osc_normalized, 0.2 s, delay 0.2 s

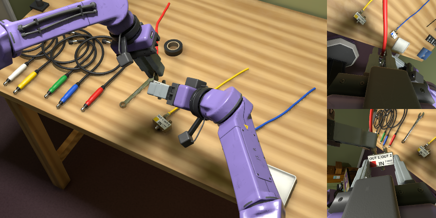R 575 45 1054, 4 91 -41, 61 -35 -71, 54. L 603 90 1078, 21 -30 -93, 44 -82 37, 17. Camera 92 -437 1865, 43 44 -79, 63 -77 -8

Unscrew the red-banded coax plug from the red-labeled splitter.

[0.000, 0.000, 0.000, 0.000, 0.000, 0.000, 0.06, 0.015, 0.008, -0.006, -0.470, -0.336, -0.228, 0.65]
